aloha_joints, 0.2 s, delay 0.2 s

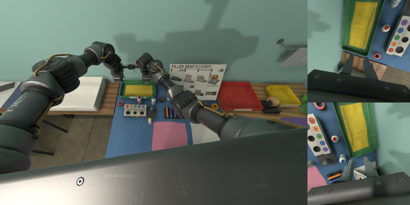R joints 44 -10 -23 57 -16 -88 -40, 675 -42 230, 27 -4 -96, 95 -16 27, 28. L joints 76 7 -91 43 -63 -14 24, 704 131 230, 27 -4 -96, -95 16 -28, 28. Torso joints 945. Camera 118 -9 845, 51 -7 -86, -14 -99 0
[1.326, 0.114, -1.594, 0.752, -1.100, -0.253, 0.412, 0.26, 0.772, -0.180, -0.401, 0.993, -0.279, -1.537, -0.701, 0.25, 0.945]

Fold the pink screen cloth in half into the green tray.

[1.280, 0.158, -1.585, 1.042, -1.154, -0.386, 0.633, 0.47, 0.577, -0.115, -0.374, 1.313, -0.328, -1.671, -0.695, 0.47, 0.945]
